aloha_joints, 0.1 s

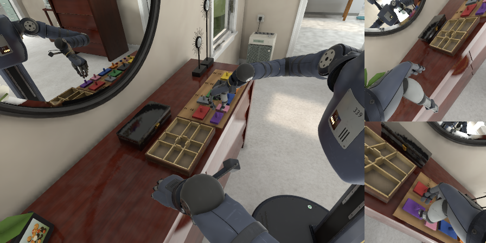R joints 20 61 -24 130 35 -88 61, 466 -318 862, 0 0 -100, 95 -30 0, 21, tips 15 28 124, 24 65 126, 6 65 125, -10 40 66, -21 39 60. L joints 101 63 -100 109 -90 51 -173, 539 226 951, 0 0 -100, -77 64 0, 96, tips 15 12 123, 21 -106 124, 4 -106 125, -13 -107 122, -28 -104 102. Torso joints 628. Base. Camera 443 475 1461, 19 -73 -65, -98 -18 -9
[1.764, 1.097, -1.754, 1.898, -1.570, 0.891, -3.016, 1.00, 0.015, 0.012, 0.123, 0.021, -0.106, 0.124, 0.004, -0.106, 0.125, -0.013, -0.107, 0.122, -0.028, -0.104, 0.102, 0.354, 1.068, -0.419, 2.263, 0.607, -1.543, 1.065, 0.22, 0.015, 0.028, 0.124, 0.024, 0.065, 0.126, 0.006, 0.065, 0.125, -0.010, 0.040, 0.066, -0.021, 0.039, 0.060, 0.628, 0.000, 0.000, 0.000]

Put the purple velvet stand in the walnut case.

[1.764, 1.097, -1.754, 1.897, -1.570, 0.891, -3.016, 1.00, 0.015, 0.012, 0.123, 0.021, -0.106, 0.124, 0.004, -0.106, 0.125, -0.013, -0.107, 0.122, -0.028, -0.104, 0.102, 0.324, 1.062, -0.431, 2.248, 0.575, -1.509, 1.068, 0.23, 0.015, 0.028, 0.124, 0.024, 0.065, 0.126, 0.006, 0.065, 0.125, -0.010, 0.040, 0.066, -0.021, 0.039, 0.060, 0.628, 0.000, 0.000, 0.000]
